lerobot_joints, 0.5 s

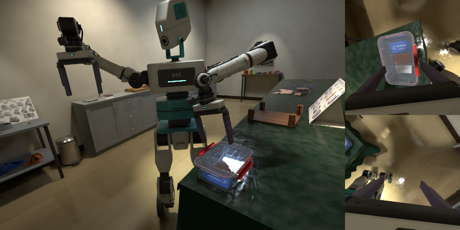R joints -3 119 27 100 -56 105 -157, 347 -412 377, 0 0 -100, 0 -100 0, 128. L joints 110 29 -112 114 89 -81 38, 431 145 142, 18 19 -97, -68 -69 -26, 120. Torso joints 326. Base. Camera 1052 -18 464, -95 -2 -30, 0 100 -8
{"right_j1.pos": -2.9, "right_j2.pos": 119.1, "right_j3.pos": 27.0, "right_j4.pos": 100.2, "right_j5.pos": -56.0, "right_j6.pos": 105.0, "right_j7.pos": -157.3, "right_grip.pos": 100, "left_j1.pos": 110.1, "left_j2.pos": 29.2, "left_j3.pos": -112.0, "left_j4.pos": 114.3, "left_j5.pos": 89.4, "left_j6.pos": -81.4, "left_j7.pos": 38.0, "left_grip.pos": 94, "t1.pos": 325.8, "forward.pos": 0.0, "left.pos": 0.0, "turn_left.pos": 0.0}

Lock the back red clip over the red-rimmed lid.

{"right_j1.pos": -2.9, "right_j2.pos": 119.0, "right_j3.pos": 27.0, "right_j4.pos": 100.3, "right_j5.pos": -56.0, "right_j6.pos": 105.0, "right_j7.pos": -157.2, "right_grip.pos": 100, "left_j1.pos": 100.1, "left_j2.pos": 40.4, "left_j3.pos": -103.7, "left_j4.pos": 81.1, "left_j5.pos": 115.2, "left_j6.pos": -86.0, "left_j7.pos": -6.4, "left_grip.pos": 94, "t1.pos": 325.7, "forward.pos": 0.0, "left.pos": 0.0, "turn_left.pos": 0.0}
